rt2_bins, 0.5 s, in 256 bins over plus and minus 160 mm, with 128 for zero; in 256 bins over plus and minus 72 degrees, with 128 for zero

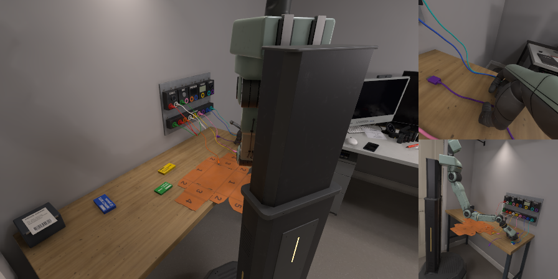R 701 -322 -1, 33 24 -91, 58 -82 0, 16, tips 22 32 129, 23 81 130, 8 52 90, -14 49 80. Base. Camera -448 383 689, 82 -35 -45, -39 -92 0

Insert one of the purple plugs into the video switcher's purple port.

0 148 145 146 128 127 128 221 128 128 128 128 128 128 128 128 128 128 128 128 128 128 128
